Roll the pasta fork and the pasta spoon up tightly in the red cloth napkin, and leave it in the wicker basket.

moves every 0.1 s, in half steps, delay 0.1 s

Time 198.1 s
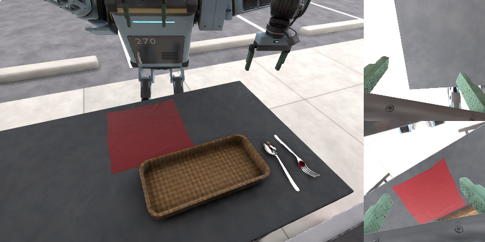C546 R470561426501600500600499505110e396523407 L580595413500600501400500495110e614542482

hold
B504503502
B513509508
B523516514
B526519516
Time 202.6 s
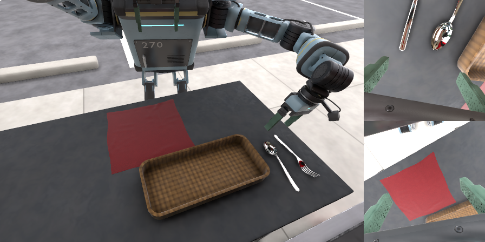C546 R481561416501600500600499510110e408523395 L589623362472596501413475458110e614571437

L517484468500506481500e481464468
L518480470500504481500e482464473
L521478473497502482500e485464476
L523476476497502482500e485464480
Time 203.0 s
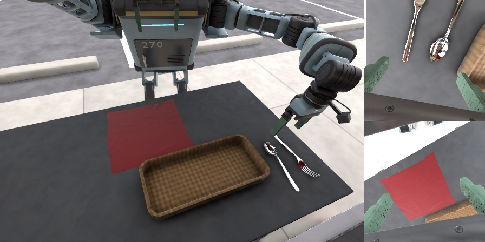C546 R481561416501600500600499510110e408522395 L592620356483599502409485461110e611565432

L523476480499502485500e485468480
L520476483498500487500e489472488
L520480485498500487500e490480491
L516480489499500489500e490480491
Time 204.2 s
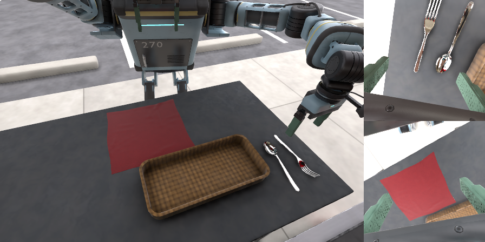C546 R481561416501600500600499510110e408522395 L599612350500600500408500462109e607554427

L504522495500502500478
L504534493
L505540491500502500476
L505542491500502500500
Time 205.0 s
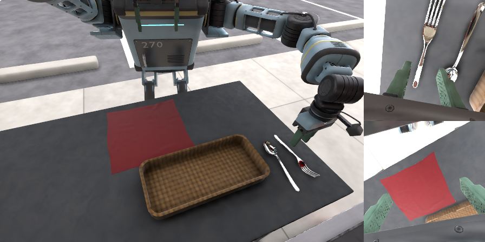C546 R481561416501600500600499510110e408522395 L601628347500600500406500465031e604562423

L504554495
L501550496498502499500e494518492
L501542498e496512494
L500524500
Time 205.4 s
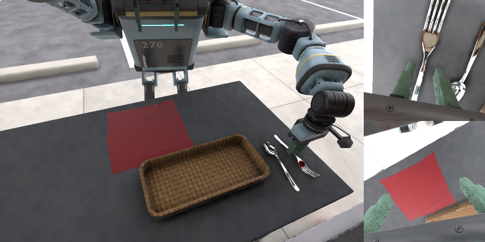C546 R481561416501600500600499510110e408523395 L602638346500600500406500466031e603566422

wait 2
L502500501
hold
L500504500
L500508500
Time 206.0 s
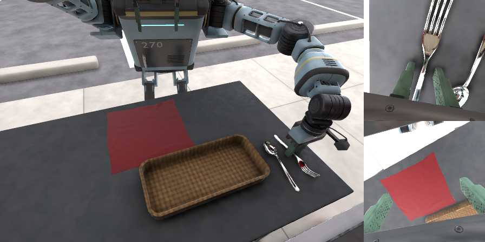C546 R481561416501600500600499510110e408523395 L602640347500600500406500466031e603567422

hold
hold
hold
L498504499
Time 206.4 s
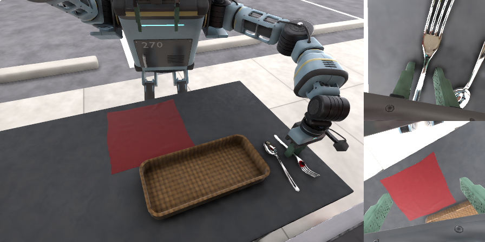C546 R481561416501600500600499510110e408523395 L602641347500600500406500466031e603568422

L500508500
L500508500
hold
hold
L500506500502500501469
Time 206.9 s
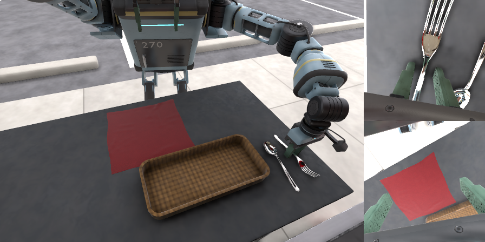C546 R481561417501600500600499510110e408523395 L602641346500600499406500466031e602568421

hold
hold
hold
hold
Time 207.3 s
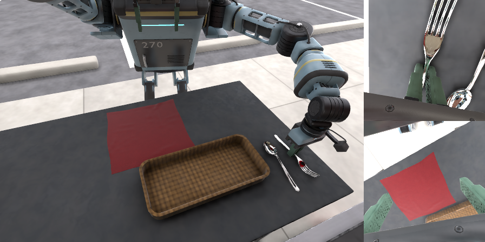C546 R481561417501600500600499510110e409523395 L602641347500600500406500465007e602568421

hold
hold
hold
R494504492500512500500 L498488499
R488510485499524502495 L498470499
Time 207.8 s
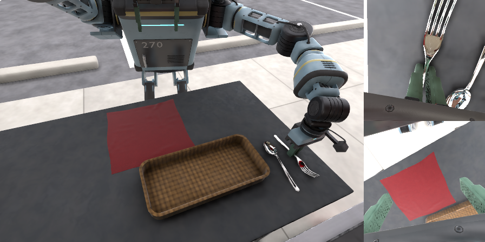C546 R481561416501600500600499509110e408523395 L602641347500600501406500466006e602568421

R480516479499536502500 L500454500
R477520475500546500496 L497450501
R470524469500556500500 L489448503500504500500
R468528464500564500496e454500510 L476446503500510500500
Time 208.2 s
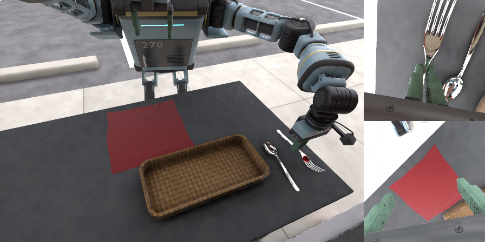C546 R475565411500600500596500474101e401524395 L601631347500600500406500467006e604563423

R466528463500566500500e453498514 L460448506500516500500
R464526463498566499496 L445452507500520500500e500472500
R464528463498566499500 L436462508500522500500e497474497
R466528463500568500495 L430470508500524500500e494482494
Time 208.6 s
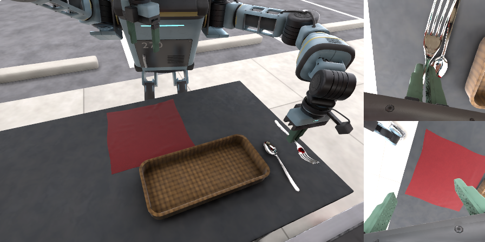C546 R468571402500600500572500431093e391524398 L590621348500600500402500480006e604558423

R466528462500568500500 L428482508500528500500e492488493
R466528462500566500496 L426488507500528500500e487488487
R466530463500566500500 L423494508500528500500
R466528463499566502496 L423498510500528500500
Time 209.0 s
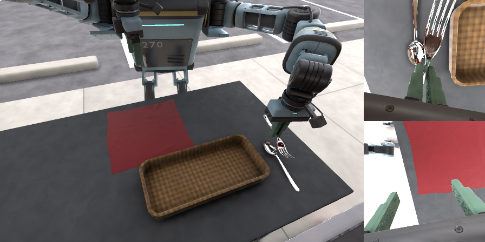C546 R462577395500600500536500407084e386525400 L576618349500600500400500498006e602556422

R466528463497566501500e471530499 L423498508500528500500
R466528462498566499496 L423498508502528501500
R466528463500566500500 L423498508502528501500
R466528463500568500496 L423498510500528500500e472492476
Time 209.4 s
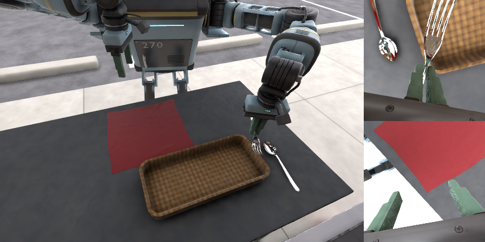C546 R454583387500600500487500401076e379530400 L560617351500600500402500519006e599555418

R466528463498568499500 L423498510500528500500e471494478
R466528463498566499495 L423498508499528502500e470492477
R466528463499566502500 L425500509500526500500
R466528462500566500496 L423496508500528500500
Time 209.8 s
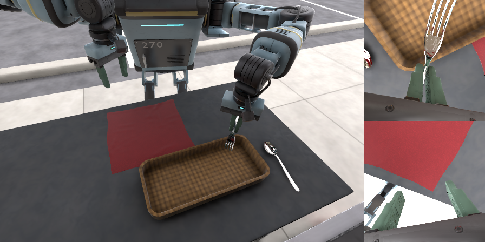C546 R447589379500600500441500419067e374533402 L543617353500600500408500539006e592554413

R466530462500566500500 L423500508500528500500
R466528463500568500496 L423498508500528500500
R466526463499568502500e487506506 L425498511500528500500
R466528463499566502496e489504507 L423498510500528500500
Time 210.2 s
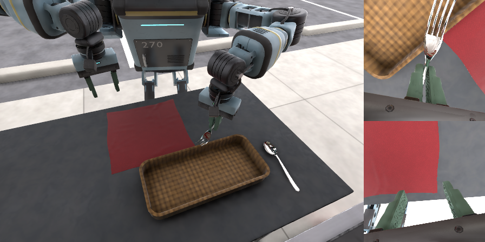C546 R439596370500600500407500464059e370536404 L525616355500600500419500559006e582554406

R466528462497566501500 L423498508499528502500e449494475
R466528462498566499496 L423498508499528502500
R466528463500566500500 L425496509500526500500
R466528463500566500495 L423498508500526500500
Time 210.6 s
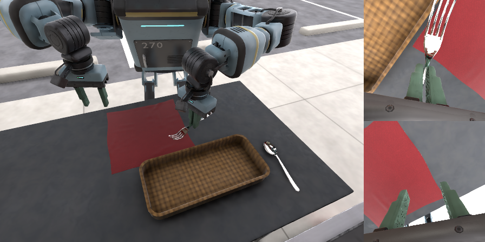C546 R431602362500600500401500512051e368539404 L509616357500600500433500574006e571553401

R466528463499568502500 L423498508500528500500
R466528463497568501496e496508499 L423500508500528500500e440498482
R466528463498566499500e498504499 L423498508500528500500e439496486
R466528462500566500496 L425496509500528500500e437502488
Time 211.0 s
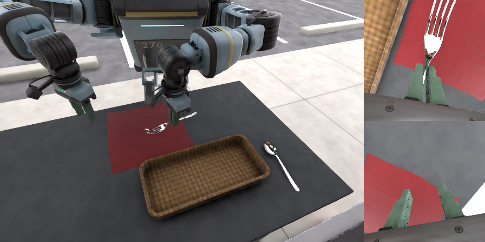C546 R425607355500600500416500554042e367540404 L494616359500600500448500585006e561554398

R466528463500564500500 L427498510500526500500e440506491
R469526467500562500500 L434498508499524502500e445498494
R475520473499550502500 L445500507499520502500e453500495
R482514479499536502497 L454500506498516499500
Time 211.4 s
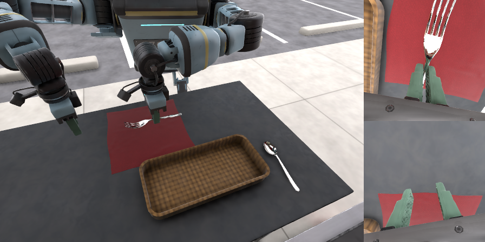C546 R418613347500600500449500586038e367542403 L479615360500600500465500594006e548554396

R485512487500526500500 L466502506500512500500
R490502486498520499500 L474492502499510502500
R494508494500512500500 L487500502500506500500
hold
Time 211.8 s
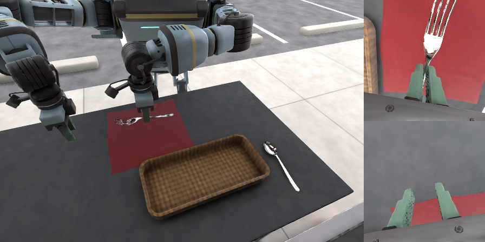C546 R415615344500600500465500594035e368544402 L472615361500600500473500596006e541555396

hold
hold
L502530501
L500560500
L499574502
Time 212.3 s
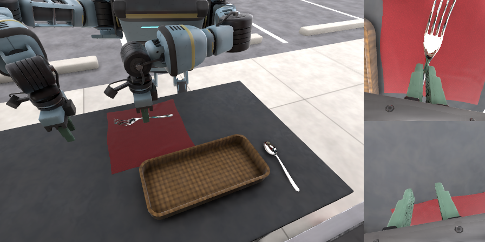C546 R415615344500600500466500594035e368544402 L472617361500600500474500596006e541556396

L499572502
L499568502e496532499
L500560500e494524500
L500548500
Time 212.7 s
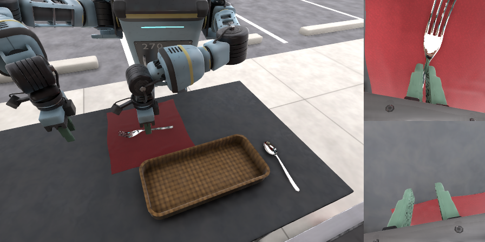C546 R415615344500600500466500594035e368544402 L472633362500600500474500596006e540564395

L500538500500500500511
L500522500
L500508500
hold
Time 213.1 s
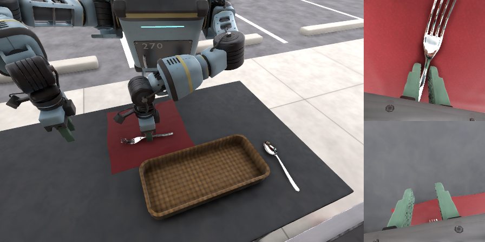C546 R415615344500600500466500594035e368544402 L472641362500600500474500596017e539568395

L500494500
L500470500
L502440501
L504424499500498500500
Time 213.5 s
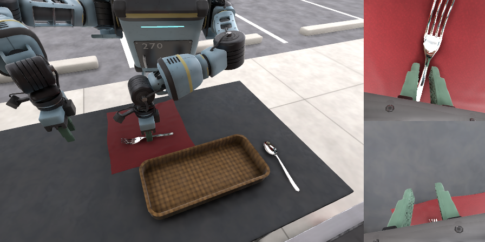C546 R415616344500600500466500594035e368544402 L472639362500600500474500596017e539567395

L513420498500494500503
L549432491500482500500e546458502
L590446483500466500500e576462506
L617468478502456501500e595476512
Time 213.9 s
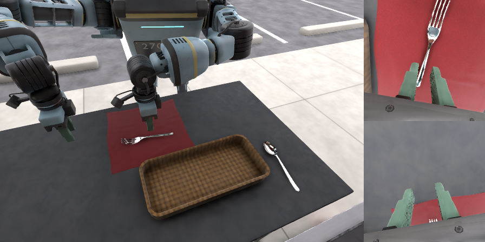C546 R415616344500600500466500594035e368545402 L477623361500600500468500595020e545559396

R503496499 L626484476500452500500e601482521
L628500477500450500500e596494523
L626504474500450500504e590500528
L628506475502450501500e581502529
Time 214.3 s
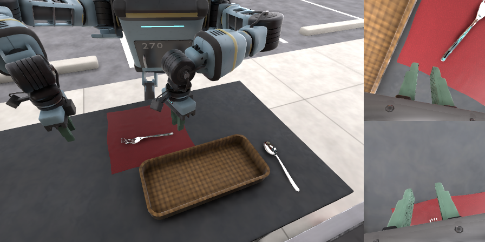C546 R415615344500600500466500594035e368544402 L503618356500600499437500578020e566555400

L628500475500450500500
L628502477500450500500
L628504477500450500503
L628504475500450500500e554504533
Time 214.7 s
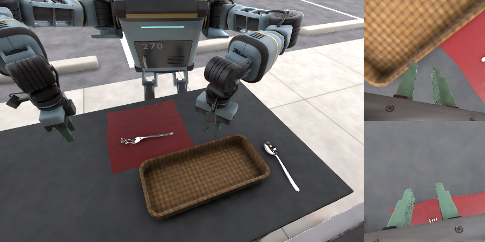C546 R415615344500600500466500594035e368544402 L530619351500600500413500550024e583555407

L628504475501450498500e543500529
L626502476500450500500e541502530
L626502476500452500504e534508526
L623504477500454500500e524510516
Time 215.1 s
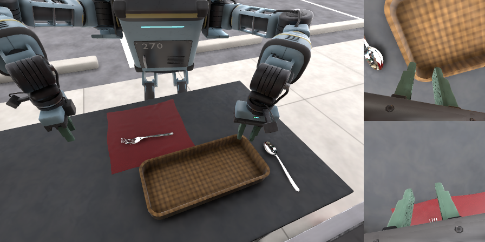C546 R415615344500600500466500594035e368545402 L561620345499600500400499510031e595557415

L612502480500456500500e515504511
L587502485500464500500
L561502488501476498500
L532502494501488498500
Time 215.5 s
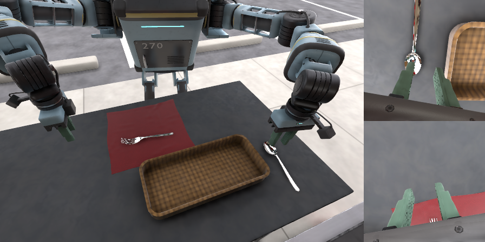C546 R415615344500600500466500594035e368544402 L581620342499600500402499483031e597558417

L509498497
hold
hold
L506522483500498500500
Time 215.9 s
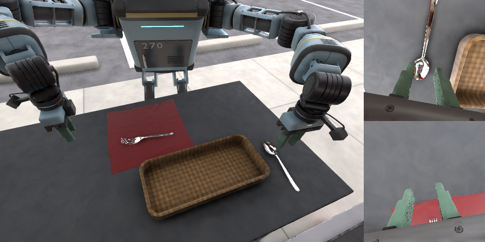C546 R415615344500600500466500594035e368544402 L585620341500600500403500477031e597558417

L511544466500496500500
L509558467500496500500
L506556477498496499500
L504554489
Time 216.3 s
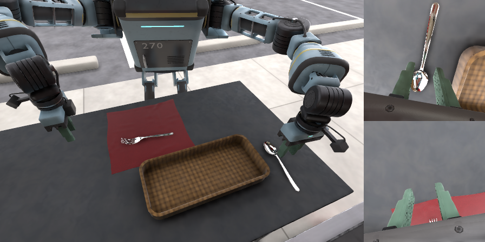C546 R415615344500600500466500594035e368544402 L587630335500600500403500475031e591565411

L501550496
L500548500
L500542500
L500524500
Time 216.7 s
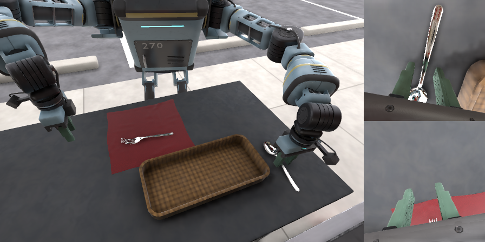C546 R415615344500600500466500594035e368544402 L587640335500600500403500474031e589571410

L500508500
hold
hold
L500506500500500500468
hold
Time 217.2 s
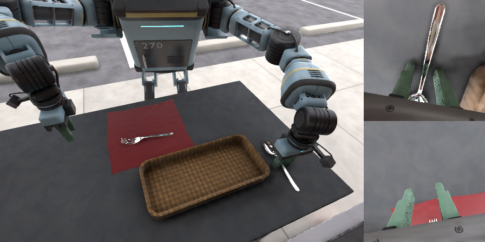C546 R415615344500600500466500594035e368544402 L587641335500600500403500474032e589571410

hold
L500506500
hold
hold
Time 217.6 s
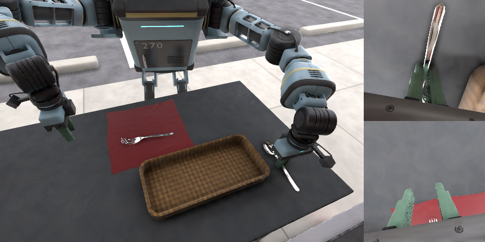C546 R415615344500600500466500594035e368544402 L587641335500600500403500474006e589571410

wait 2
R508502496 L500476500e504478499
R513502494 L500446500
R517500493 L500424500
R520500492 L494422504502502501500
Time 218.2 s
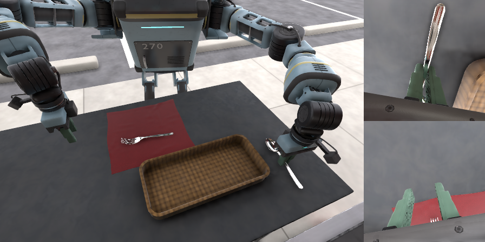C546 R417616343500600500466500594035e369545401 L587634334500600500403500474006e590567410

R520504490 L467426512502514501500
R523506489 L432436522500526500500
R525504487 L402456529500538500500e509466511
R528504486 L386476534502544501500e497478501
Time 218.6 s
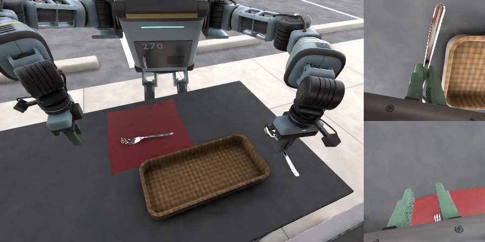C546 R422616341500600501466500594035e373545399 L577620338500600499401500487006e593559413

R530504485 L381492536502546501500e488486492
R530508485 L380500538500546500500e485494489
R531506483 L379498536500546500500e473492480
R530510487 L378502538502546501500e465494478
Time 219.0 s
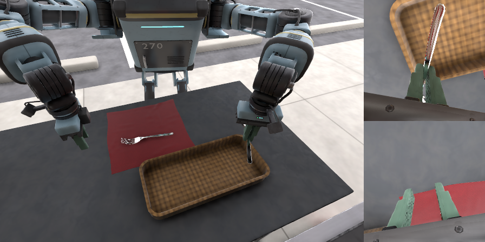C546 R428617338500600501466499594035e378545395 L552618345500600499402501521006e591555412

R530508485 L379498536502546501500e458492474
R530512485 L378500538500546500500e452494472
R530514487 L378502538500546500500e447496470
R528512486 L379500536500546500500e439496469
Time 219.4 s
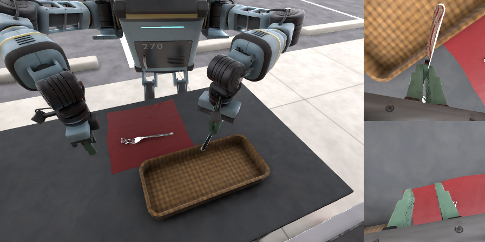C546 R435620335500600501466499594035e385547392 L526618353501600500415501553006e582554407

R525516487 L379502536502546501500e432500469
R525516487498500499500 L379500536502546501500e425502471
R523514489e514508496 L380504538500546500500e420504474
R520512492e521506492 L381510536500544500500e412508479
